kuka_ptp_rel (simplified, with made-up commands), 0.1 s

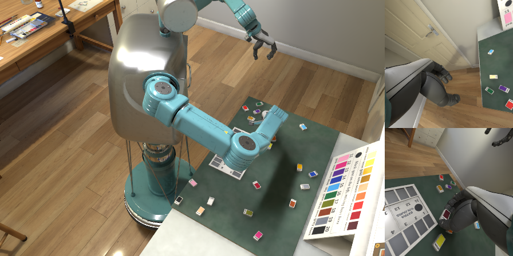R joints 81 33 -95 91 93 -43 -30, 484 -58 64, 1 -1 -100, 15 99 -1, 28, tips 15 26 124, 21 69 125, 4 70 125. L joints 108 55 -94 127 61 -84 82, 481 218 253, 0 0 -100, -99 -14 0, 43, tips 15 -18 124, 21 -76 125, 4 -76 125. Torso joints 295. Base. Camera 183 -962 1102, -1 66 -75, 100 2 1

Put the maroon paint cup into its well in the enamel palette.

R: PTP_REL {A1 -3.79, A2 3.89, A3 3.55, A4 6.08, A5 -11.69, A6 -2.35, A7 14.22}
R: GRIP(13.5)
R: SET_thumb({thumb_x 0.3, thumb_y 4.5, thumb_z -1.0})
R: SET_index({index_x 0.2, index_y -2.9, index_z -0.6})
R: SET_middle({middle_x 0.5, middle_y -0.9, middle_z -0.1})
L: PTP_REL {A1 -1.64, A2 -3.37, A3 -1.00, A4 -1.87, A5 -1.76, A6 -1.79, A7 4.98}
L: GRIP(43.5)
